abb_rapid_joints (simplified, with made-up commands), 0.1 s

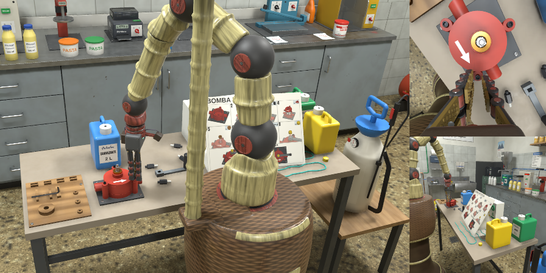R joints -37 8 44 105 0 23 -28, 385 263 86, 0 0 -100, 90 -43 0, 16. Torso joints 295. Base. Camera -930 528 1012, 81 -32 -50, -33 -94 6
MoveAbsJ [-36.5,8.2,43.5,104.7,-0.1,23.2,-27.7], v10, fine, tool0;
g_MoveTo 15.5;
Set_torso [294.8];
Set_base [0.0,0.0,0.0];

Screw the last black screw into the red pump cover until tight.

MoveAbsJ [-36.2,8.4,43.3,104.5,0.1,23.4,-59.7], v20, fine, tool0;
Set_base [0.0,-0.1,0.0];
